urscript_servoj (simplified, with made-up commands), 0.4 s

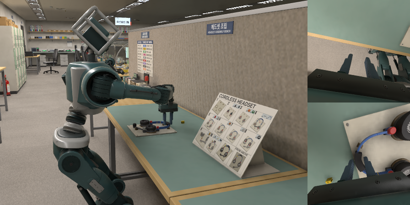R joints 78 -8 -88 57 -102 87 -25, 487 102 35, 0 0 -100, -100 -2 0, 30. L joints 110 118 -87 134 -83 111 17, 202 449 182, 0 0 -100, -1 -100 0, 37. Torso joints 329. Base. Camera -121 -1472 517, 30 93 -21, 95 -31 0
right: servoj([1.3648, -0.1478, -1.5309, 1.0005, -1.7783, 1.5212, -0.4387])
right: rq_move(185)
left: servoj([1.9189, 2.0639, -1.5270, 2.3397, -1.4402, 1.9339, 0.2905])
left: rq_move(168)
set_torso([0.329])
set_base([0.000, 0.000, 0.0000])

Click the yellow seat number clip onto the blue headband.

right: servoj([1.4121, -0.1183, -1.4996, 1.0648, -1.7493, 1.5742, -0.4107])
left: servoj([1.7742, 1.9168, -1.4892, 2.3307, -1.4304, 1.8132, 0.4312])
left: rq_move(183)
set_torso([0.327])
